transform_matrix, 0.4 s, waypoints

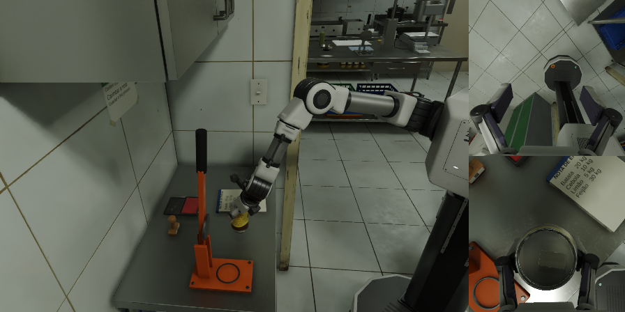R 584 -548 908, 0 -50 -87, -100 0 0, 65. L 564 247 1326, 0 0 -100, 0 -100 0, 96. Camera 1092 107 1664, -52 -68 -52, -78 62 -4
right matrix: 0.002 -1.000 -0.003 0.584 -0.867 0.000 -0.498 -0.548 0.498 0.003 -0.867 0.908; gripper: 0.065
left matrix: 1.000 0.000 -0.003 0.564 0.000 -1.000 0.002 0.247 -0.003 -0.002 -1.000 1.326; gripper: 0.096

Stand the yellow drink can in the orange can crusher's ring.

right matrix: 0.249 -0.960 0.126 0.678 -0.828 -0.279 -0.487 -0.473 0.503 0.017 -0.864 0.906; gripper: 0.064
left matrix: 1.000 0.000 -0.001 0.564 0.000 -1.000 0.001 0.248 -0.001 -0.001 -1.000 1.326
